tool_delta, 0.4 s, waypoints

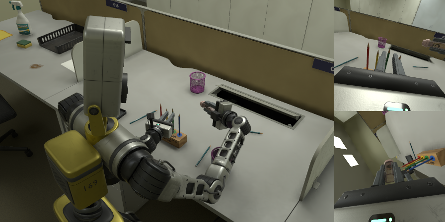R 144 836 1161, -53 14 84, -14 96 -25, 21. L -20 884 1169, 43 0 90, 90 1 -43, 18. Base. Camera 1053, -2 59 80, 100 4 0

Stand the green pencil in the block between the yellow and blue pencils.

R424500430515507456491 L557471506530498521522 B500500500
